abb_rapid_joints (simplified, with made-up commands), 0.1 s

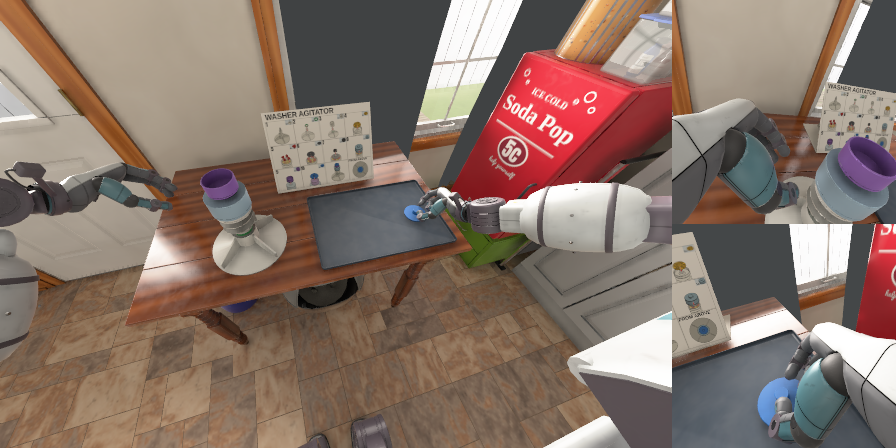R joints 90 84 -103 109 -3 -23 147, 649 -484 784, 40 50 -77, 78 -63 -1, 16, tips 24 33 133, 26 83 135, 9 54 93. L joints 47 43 -4 109 72 -69 37, 725 269 1001, 1 -70 -71, -100 -1 0, 40, tips 21 -28 153, 30 -88 154, 6 -88 154. Torso joints 452. Base. Head -17 51. Camera 203 -22 1402, 60 -19 -78, -30 -95 0
T_ROB_R: MoveAbsJ [89.9,84.2,-103.3,108.7,-2.6,-23.2,147.1], v10, fine, tool0;
T_ROB_R: g_MoveTo 15.9;
T_ROB_R: Set_thumb [24.3,32.5,133.3];
T_ROB_R: Set_index [25.7,83.5,134.9];
T_ROB_R: Set_middle [8.8,54.2,92.7];
T_ROB_L: MoveAbsJ [46.9,43.2,-4.5,108.8,71.6,-69.0,36.8], v10, fine, tool0;
T_ROB_L: g_MoveTo 40.2;
T_ROB_L: Set_thumb [21.2,-27.6,152.8];
T_ROB_L: Set_index [29.6,-88.2,154.3];
T_ROB_L: Set_middle [5.7,-88.2,154.3];
Set_torso [451.7];
Set_base [0.0,0.0,0.0];
Set_head [-17.4,51.3];

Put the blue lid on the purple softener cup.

T_ROB_R: MoveAbsJ [88.7,82.7,-102.9,107.9,-4.4,-24.0,149.0], v80, fine, tool0;
T_ROB_R: Set_thumb [24.4,32.7,133.3];
T_ROB_R: Set_index [25.4,83.0,135.3];
T_ROB_R: Set_middle [8.8,54.2,93.5];
T_ROB_L: g_MoveTo 40.3;
T_ROB_L: Set_thumb [21.1,-27.7,152.8];
T_ROB_L: Set_index [29.6,-87.9,154.1];
T_ROB_L: Set_middle [5.7,-88.2,154.1];
Set_base [-0.1,0.0,0.0];
